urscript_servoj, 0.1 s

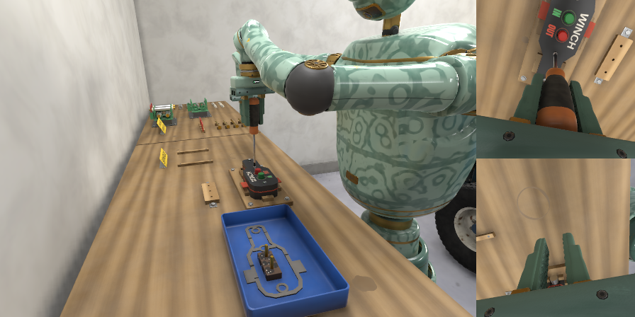R joints 121 72 -103 126 137 -112 -1, 395 -318 148, -1 0 -100, -100 -1 1, 18. L joints 100 -3 -70 86 144 -142 -118, 433 -71 199, 0 1 -100, 99 14 1, 29. Torso joints 274. Base. Camera 619 662 375, -17 -92 -35, -98 20 -5
servoj([2.1187, 1.2615, -1.8007, 2.1932, 2.3824, -1.9625, -0.0144]) # right
rq_move(213) # right
servoj([1.7467, -0.0507, -1.2295, 1.4924, 2.5059, -2.4799, -2.0666]) # left
rq_move(188) # left
set_torso([0.274])
set_base([0.000, 0.000, 0.0000])

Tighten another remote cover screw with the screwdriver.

servoj([2.1207, 1.2624, -1.8003, 2.1952, 2.3843, -1.9640, -0.0123]) # right
servoj([1.7776, -0.0411, -1.2544, 1.4915, 2.5101, -2.4325, -1.9829]) # left
rq_move(255) # left
set_base([0.000, 0.000, 0.0004])
